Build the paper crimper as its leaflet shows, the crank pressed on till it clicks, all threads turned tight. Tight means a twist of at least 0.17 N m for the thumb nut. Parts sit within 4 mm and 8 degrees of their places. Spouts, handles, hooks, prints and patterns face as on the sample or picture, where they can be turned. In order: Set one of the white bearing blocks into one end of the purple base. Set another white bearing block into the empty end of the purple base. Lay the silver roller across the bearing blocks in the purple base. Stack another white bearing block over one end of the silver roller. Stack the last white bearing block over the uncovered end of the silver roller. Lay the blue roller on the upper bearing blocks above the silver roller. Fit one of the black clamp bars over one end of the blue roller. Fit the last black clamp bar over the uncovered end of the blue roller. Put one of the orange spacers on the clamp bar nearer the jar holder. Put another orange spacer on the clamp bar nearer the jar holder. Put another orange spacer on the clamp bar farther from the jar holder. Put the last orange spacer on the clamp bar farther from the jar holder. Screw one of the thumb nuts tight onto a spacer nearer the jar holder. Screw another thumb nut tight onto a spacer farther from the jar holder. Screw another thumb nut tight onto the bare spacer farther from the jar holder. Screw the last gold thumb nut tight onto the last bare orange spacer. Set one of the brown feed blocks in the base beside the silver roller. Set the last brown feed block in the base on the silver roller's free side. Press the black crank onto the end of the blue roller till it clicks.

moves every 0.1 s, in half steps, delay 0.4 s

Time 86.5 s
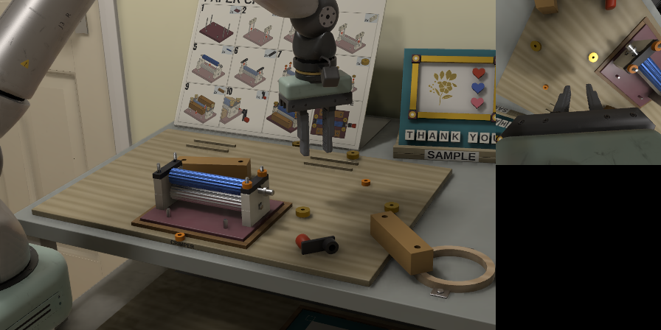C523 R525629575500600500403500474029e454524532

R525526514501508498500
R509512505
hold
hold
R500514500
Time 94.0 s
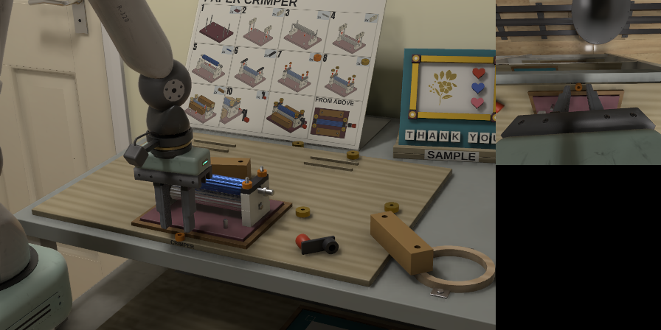C523 R465645542500600500408500540030e426507522

R500502500
R500500500500500500481
R500500500
hold
hold
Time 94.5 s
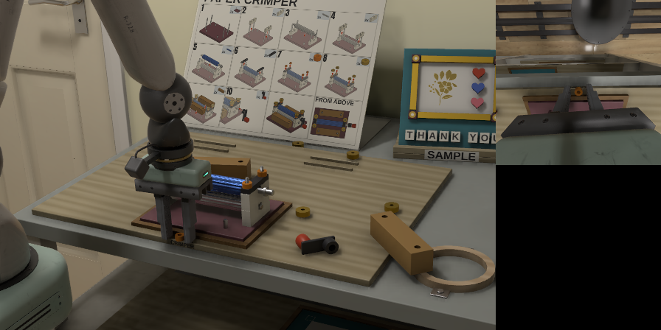C523 R465649542500600500408500540030e429509524

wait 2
R500482500
R499460502
R495434513
R491416529
R481418551
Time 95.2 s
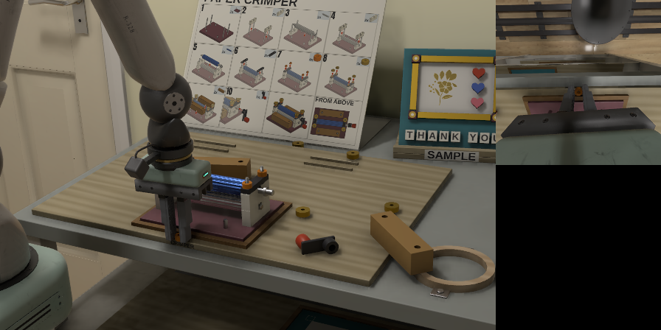C523 R465649542500600500408500540015e429509524

R472432571
R469450581
R471466578
R480486557
R486502533
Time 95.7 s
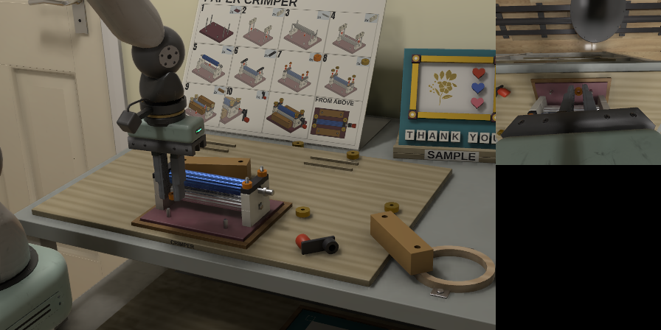C523 R463631548500600500408500540015e414503515

R494504515
hold
hold
hold
R501510498
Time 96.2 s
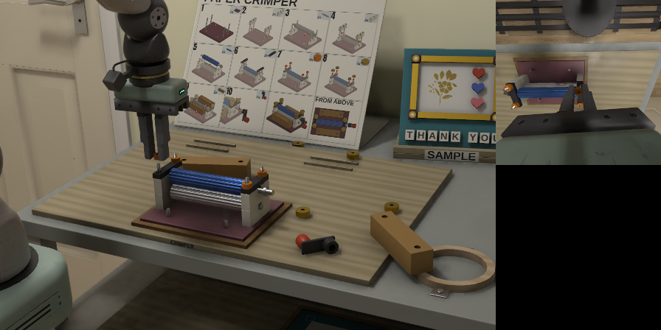C523 R456623565500600500408500540015e410503517

R501520498
R500522500
R500518500
R500516500
R500514500
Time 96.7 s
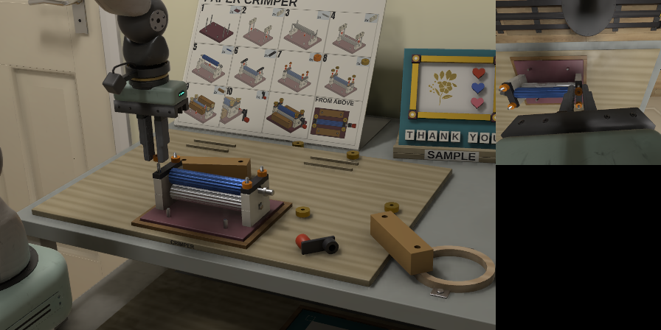C523 R456624565500600500408500540015e411503517

R498510499
hold
hold
R500500500500500500510
hold
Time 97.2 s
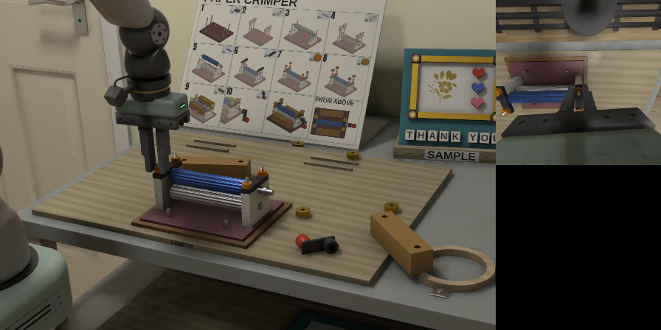C523 R456629565500600500408500540015e414504520

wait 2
R500498500
R504480500
R513462501500496500500
R546458496500484500500
R584468493500474500511
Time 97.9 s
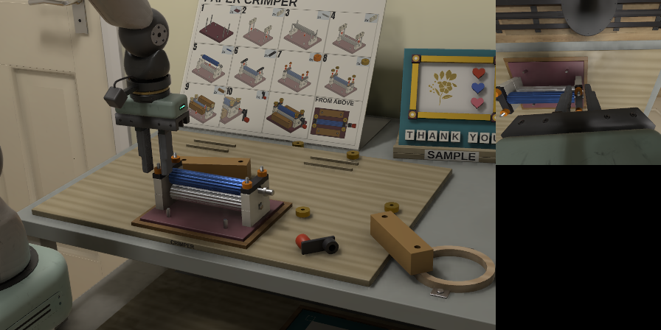C523 R456630565500600500408500540025e414504521

R609486494499468502500
R616502493500464500500
R618508492500462500500
R617508491501462498500
R618510494499462497500
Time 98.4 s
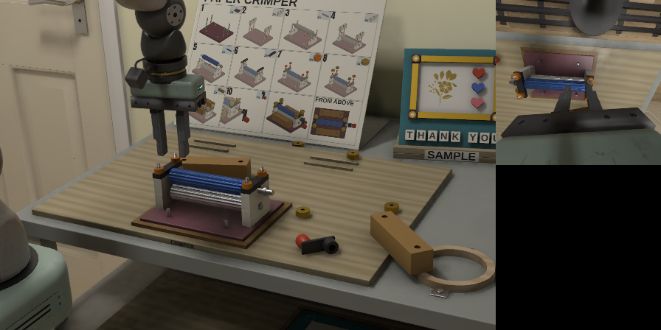C523 R466621565500600500405500530036e415504519

R618510492499462497500
R617510491500462500500
R617510491501462498500
R618510494501464498500
R618510494501464498500
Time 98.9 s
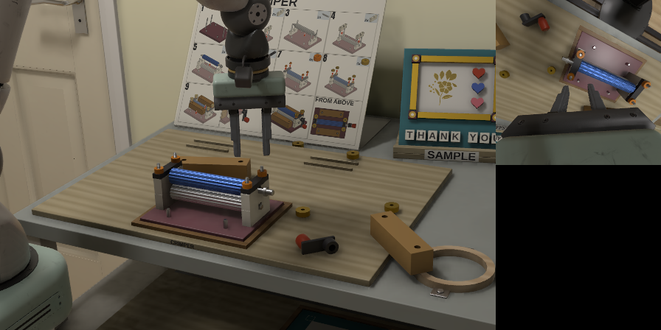C523 R495623563499600500400499498036e435511526

R616516493501464498500
R607526493501466498500
R583548495501472498500
R558564498501482498500
R532556499499490497500
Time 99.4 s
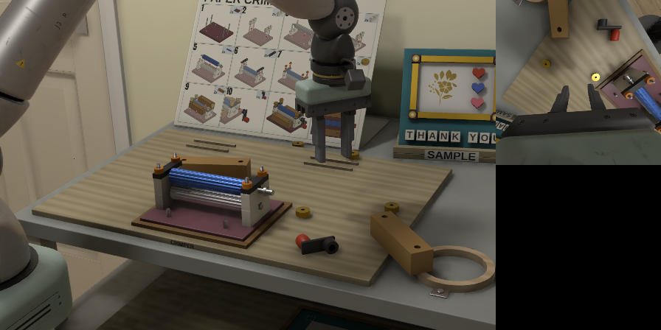C523 R528625561499600500407499463036e457526528

R512540500
R500520500
hold
hold
hold
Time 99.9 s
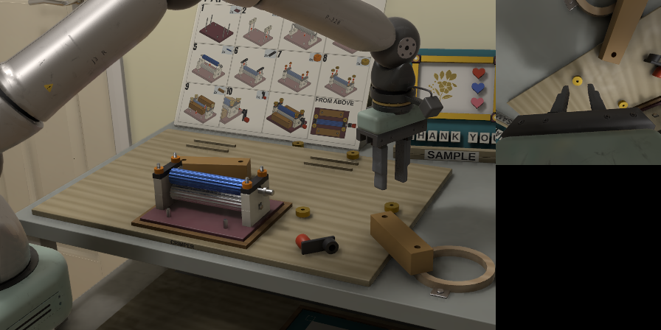C523 R551638559500600500420500440036e474543529

R499516502500510500500
R500532500500518500500
R500534500500518500500
R500526500500516500500
R500518500
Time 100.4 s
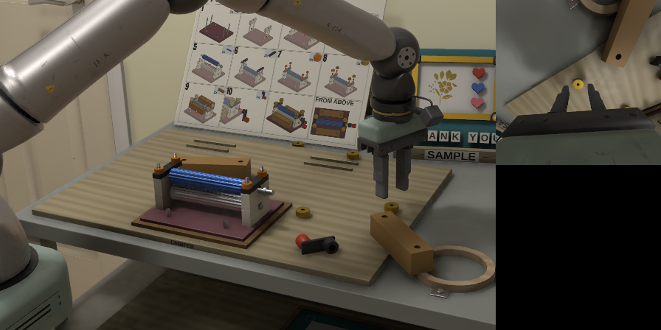C523 R551641559500600500420500440036e474544529

R502512501
hold
hold
R500500500500500500482
hold
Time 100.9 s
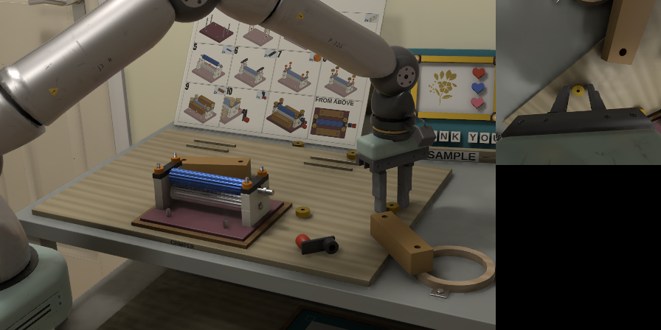C523 R551648559500600500412500452036e476547531

hold
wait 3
R496478500500496500500
R484456500500490500500
R453440499500466500500
R423434499500440500500
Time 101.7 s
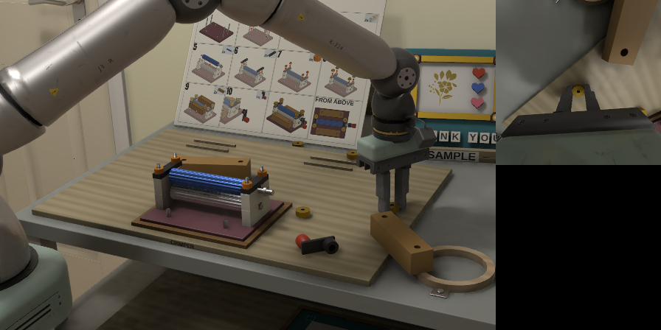C523 R551649559500600500412500452022e476548531

R398440499500422500500
R386452499499414502500
R384458500499410502500
R385458498499410502500
R389462498499414502500
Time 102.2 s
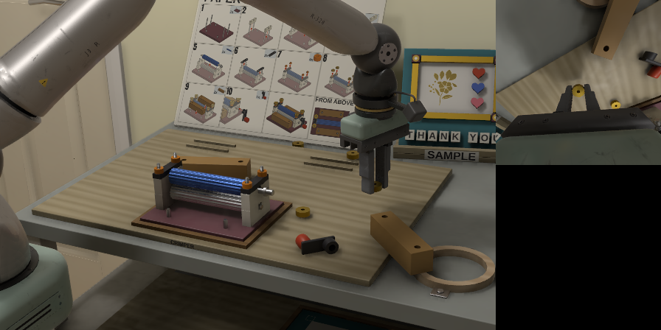C523 R544639559501600500423500436022e468535527

R398470499500422500500
R426486498500442500500
R455500498499466502500
R481506501501484503500
hold
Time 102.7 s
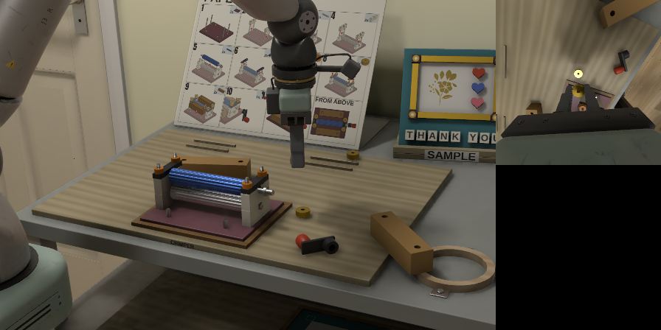C523 R510625559501600500503500400022e447516517

R500500500500500500500
hold
hold
R502506501
R502512501
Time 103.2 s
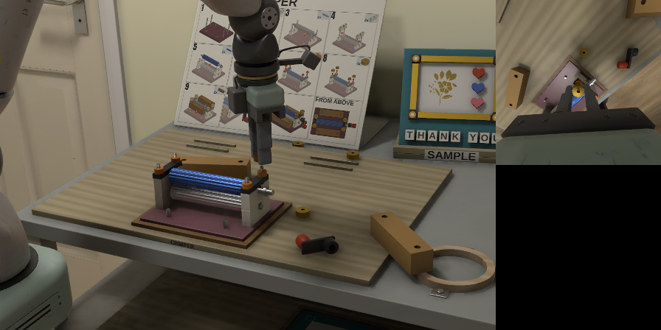C523 R499624558500600500533500406022e440512514

R500514500
R500512500
R500510500
R500508500500508500500
R500504500500546500500
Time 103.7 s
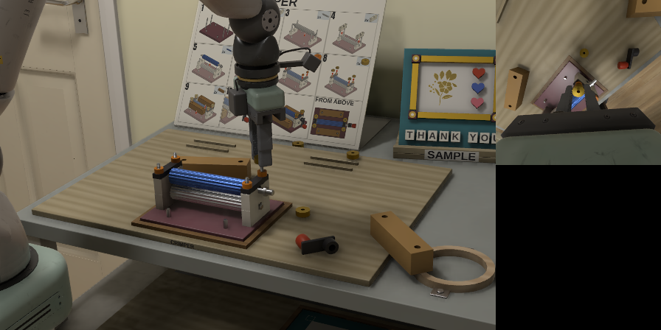C523 R499624559500600500533500405022e441512514

R500502500500588500500
R500502500500606500500
R499502502502610501500
R499502502502612501500
R499502502500610500500
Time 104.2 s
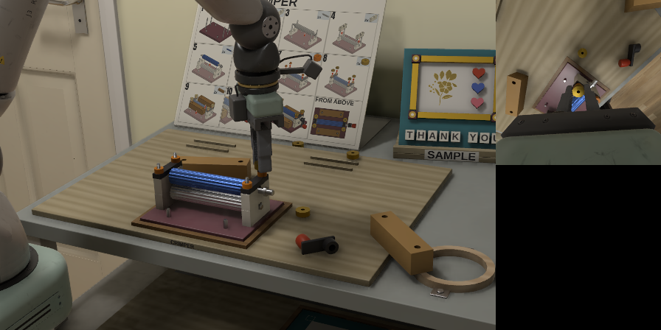C523 R499627558500600500518500402022e442512516

R499502502500610500500
R499502502502610501500
R501502503503612499500
R501502503500610500500
R501502503500610500500
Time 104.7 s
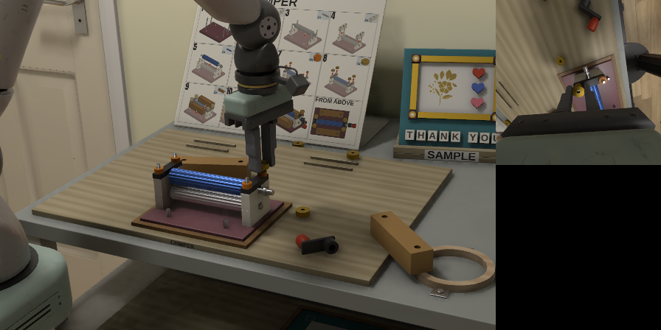C523 R499627558500600500425500434022e439512521

R501502503501610498500
R503502504503610499500
R503502504503610499500
R504502502500612500500
R504502502500610500500
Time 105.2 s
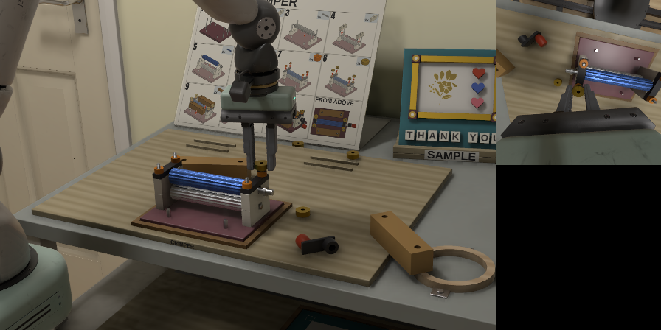C523 R499627558500600500405500531022e436512526

R504502502501610498500
R504502502501610498500
R504502500501610498500
R503502499501610498500
R503502499501612498500
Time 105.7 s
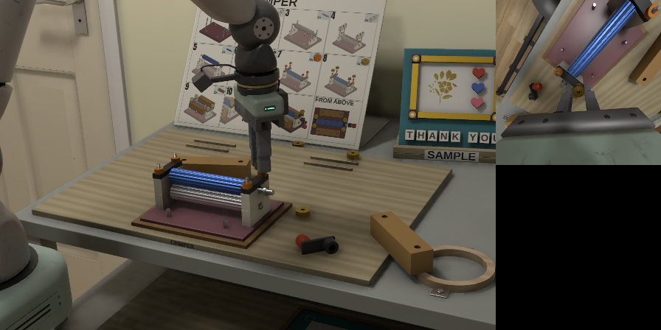C523 R498627558500600500479500598022e433512531

R503502499501612498500
R503502499501610498500
R503502499501610498500
R501502498501610498500
R501502498501610498500
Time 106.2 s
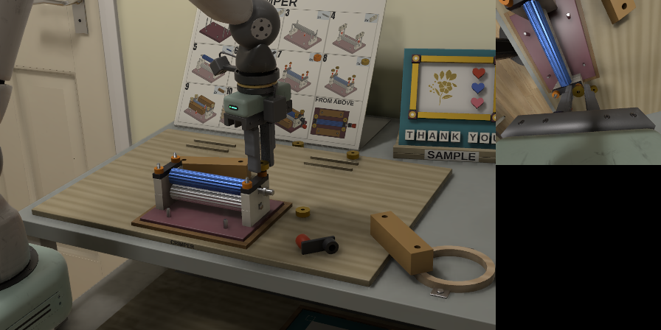C523 R499627559500600500567500575022e430513538

R501502498500612500500
R501502498500610500500e484518541
R499502497500610500500
R498502499500602500500
R498502499500564500500
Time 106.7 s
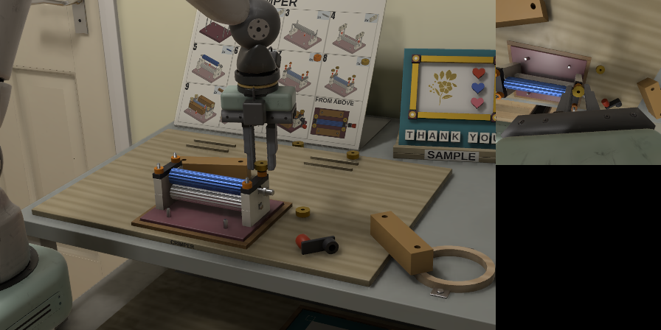C523 R499627559500600500598500480022e427515545

hold
hold
hold
R498502499500500500510
R498502499500500500509
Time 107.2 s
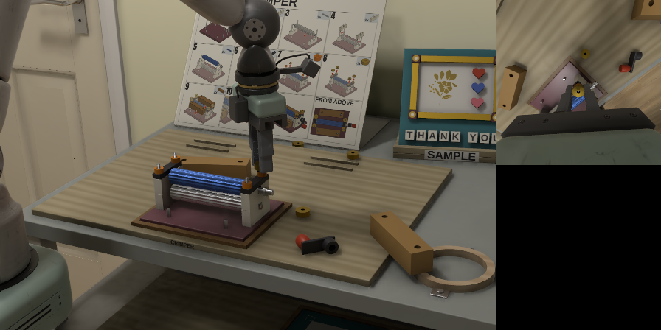C523 R499627558501600500535500406022e423519554

R500502500
hold
R500500500500474500500
R500500500500430500500
R500500500500400500500
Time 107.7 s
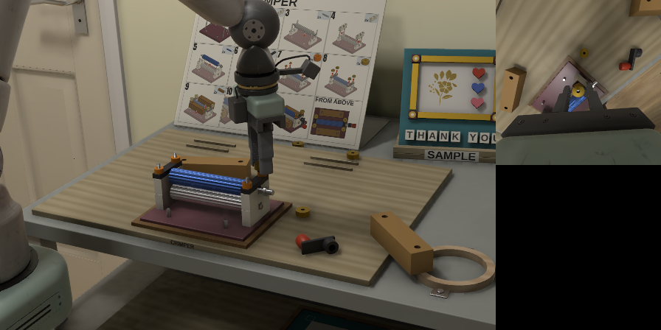C523 R499627558501600500534500406031e422519554

R500498500500390500500
R500498500500390500500
R500500500500390500500
R500500500500392500500
R500500500500392500500
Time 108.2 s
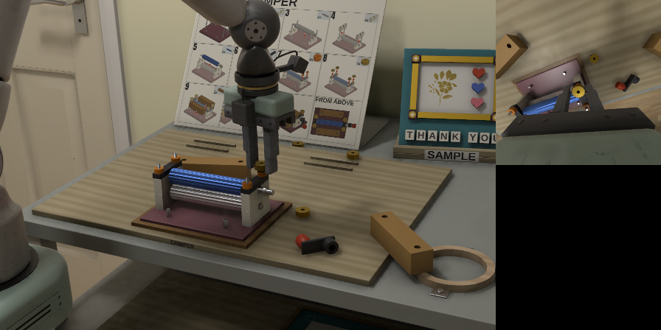C523 R499627558501600500572500430031e425517550

R500500500498390499500
R500500500498392499500
R500500500500392500500
R500500500500390500500
R500498500500390500500
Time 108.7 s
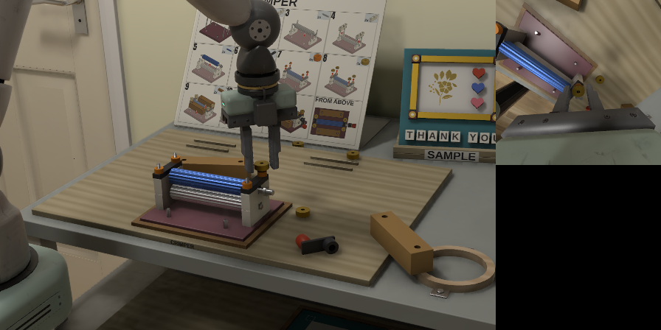C523 R499627558500600500593500537031e428514541

R500500500500392500500
R500500500500392500500
R500500500500390500500
R500500500500390500500
R500500500498390499500
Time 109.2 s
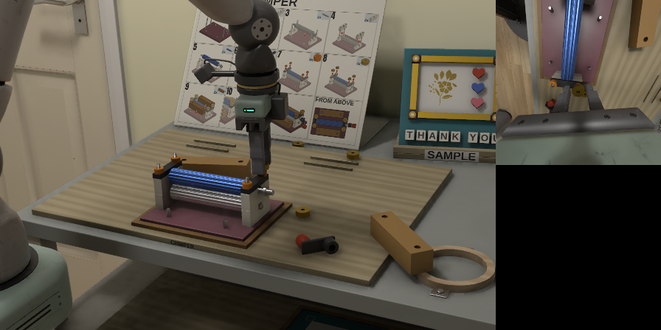C523 R499627558501600500514500599031e431512534

R500498500498392499500
R500500500500392500500
R500500500500392500500
R500500500498390499500
R500500500498390499500
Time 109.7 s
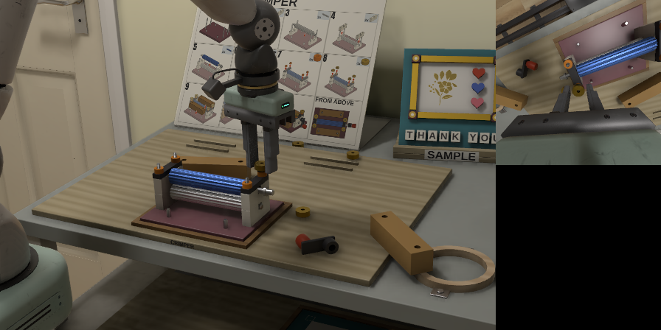C523 R499627558501600500421501562031e434512529

R500500500500390500500
R500500500500392500500
R500500500500392500500
R500500500500390500500
R500500500500390500500
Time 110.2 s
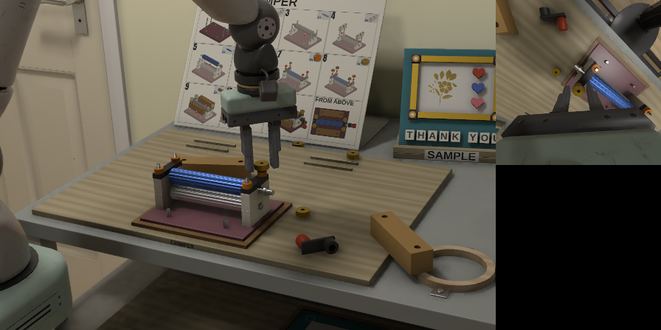C523 R499627558501600500407501463031e437512524

R500500500498390499500
R500500500498392499500
R500500500500416500500
R500500500502460501500
hold
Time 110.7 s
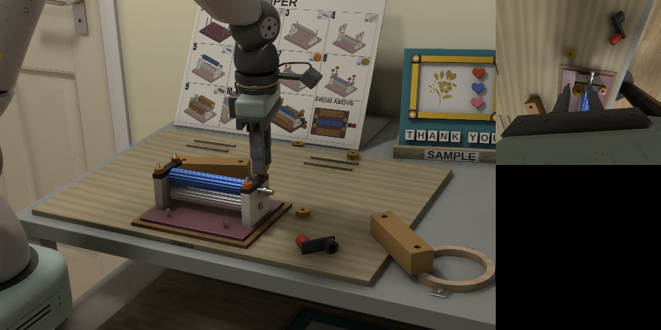C523 R499627558500600500486500401031e440512518

hold
R500500500500502500487
hold
R500500500
hold
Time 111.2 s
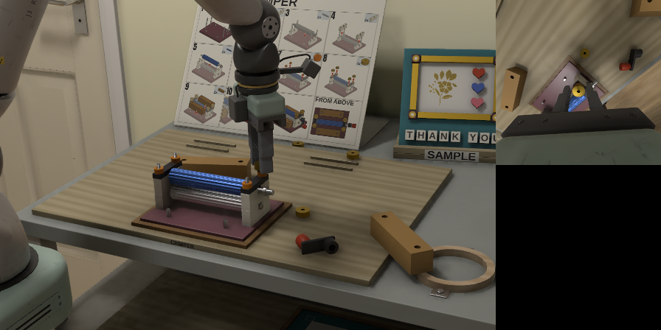C523 R499627559500600500534500406031e442513515

R500500500500508500500
R500500500500546500500
R500500500500588500500
R500500500500606500500
R500500500500608500500
R500500500500608500500
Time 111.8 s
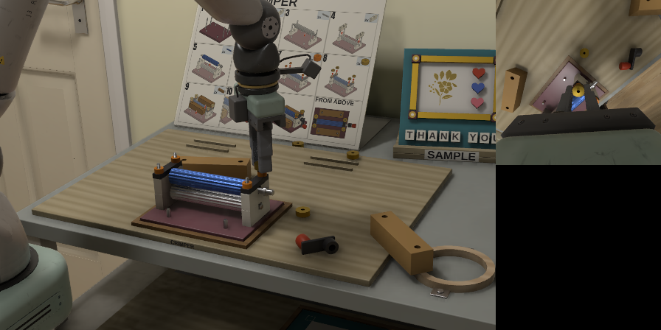C523 R499627558500600500533500406022e442513515

R500500500500610500500
R500500500502610501500
R500500500502608501500
R500500500500608500500
R500500500500610500500
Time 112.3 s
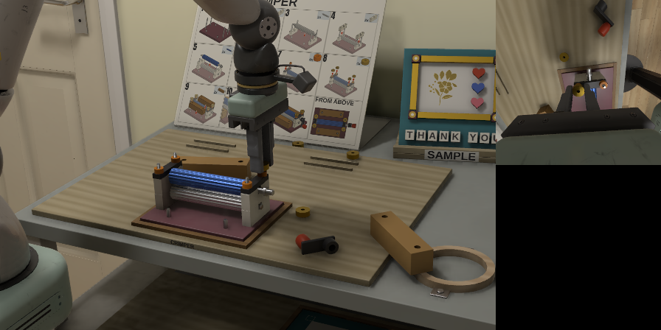C523 R499627558501600500441500419022e439512520

R502500501500610500500
R502500501502610501500
R502500501502610501500
R502500501500608500500
R502500501500608500500
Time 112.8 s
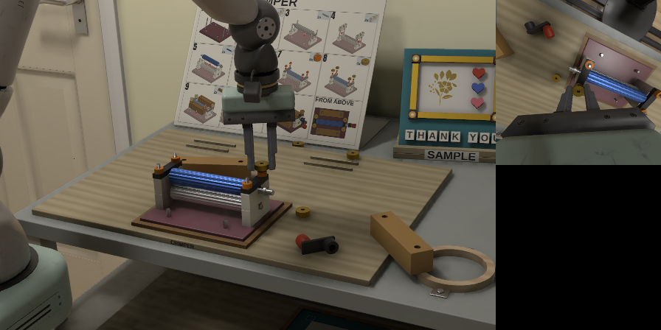C523 R499627558500600500401500511022e436512525

R502500501502610501500
R502500501502610501500
R502500501500610500500
R502500501501610498500
R502500501501610498500
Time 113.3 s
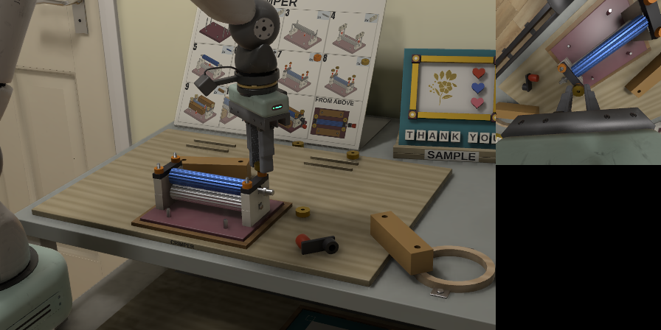C523 R499627558500600500459500591022e433512531

R502502501500610500500
R502502501500608500500
R501502498501608498500
R501502498501610498500
R501502498500610500500
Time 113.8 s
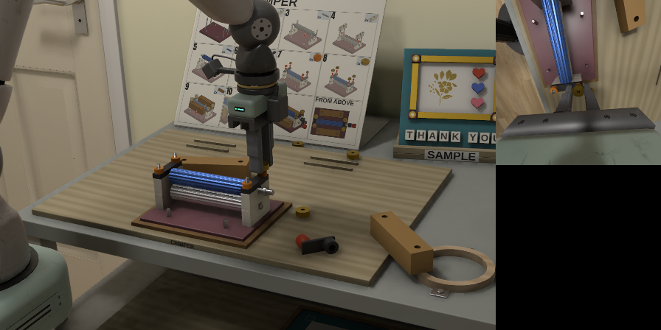C523 R499627558500600500559500581022e430513537

R500502500500610500500
R500502500500610500500
R500502500500608500500
R500502500500608500500
R500502500500602500500
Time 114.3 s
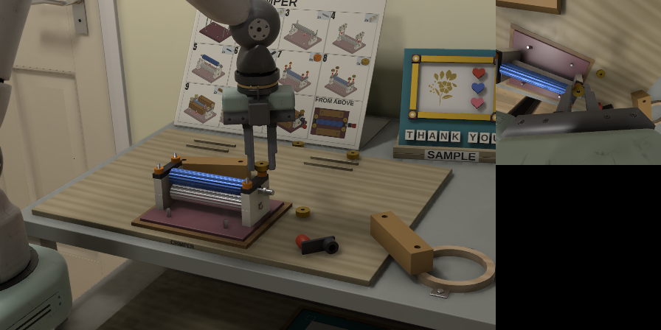C523 R499627558500600500599500490022e427515544

R500502500500562500500
R500502500500522500500
hold
hold
R500502500500498500510
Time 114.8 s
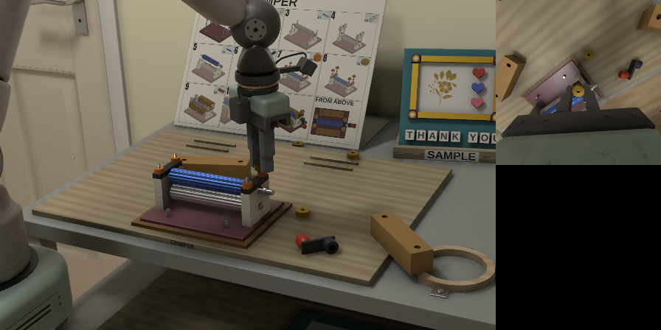C523 R499627558500600500551500414022e423519553

R500502500500498500509
hold
hold
R500500500500492500500
R500500500500454500500
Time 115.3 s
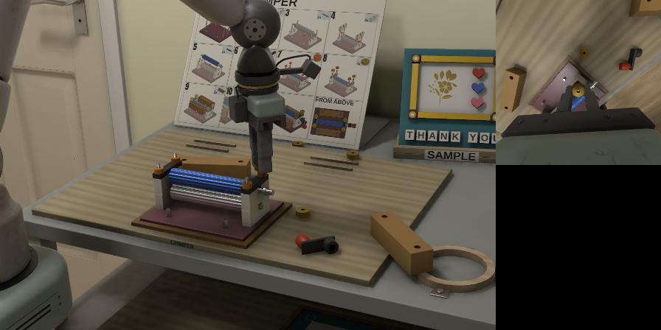C523 R499627558500600500534500406022e423519554

R500498500500412500500
R501498498500394500500
R500500500500392500500
R500500500500390500500
R500500500500390500500
